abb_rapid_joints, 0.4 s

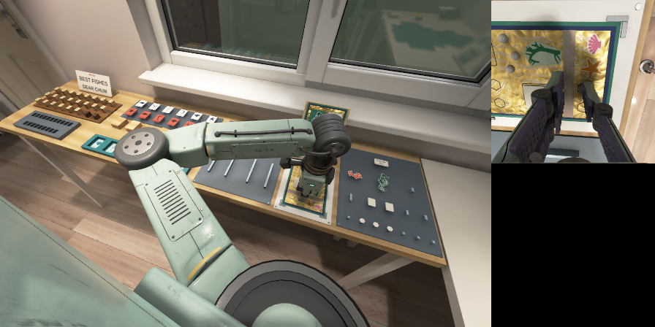R joints -72 89 85 134 -89 -93 19, 588 31 24, 8 1 -100, -99 -15 -8, 21. Torso joints 579. Base. Camera 224 36 550, 56 30 -77, 46 -89 0
MoveAbsJ [-71.7,89.3,85.0,134.4,-88.5,-92.5,18.9], vmax, fine, tool0;
g_MoveTo 20.9;
Set_torso [579.3];
Set_base [0.0,0.0,0.0];

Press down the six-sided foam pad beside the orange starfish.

MoveAbsJ [-71.7,88.8,86.1,134.6,-87.2,-92.1,18.7], vmax, fine, tool0;
Set_base [-0.1,0.1,0.0];
